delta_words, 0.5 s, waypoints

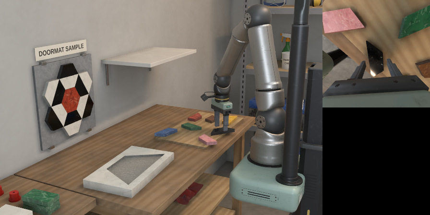R 263 597 1757, 0 100 0, -39 0 92, 62. Camera 1490, -1 28 96, 100 2 0

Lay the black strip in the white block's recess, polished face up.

R down 6
